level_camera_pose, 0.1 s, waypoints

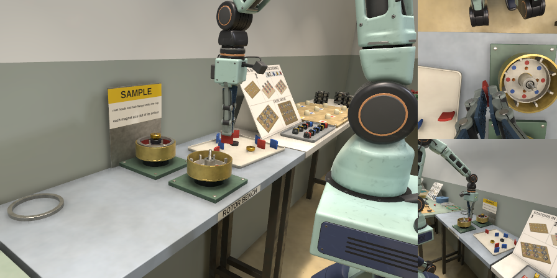R 61 219 826, 0 100 1, -35 1 -94, 6. Base. Camera 358, 1 29 96, 100 -4 0
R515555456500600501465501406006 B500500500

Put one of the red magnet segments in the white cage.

R503550439500600500449500414001
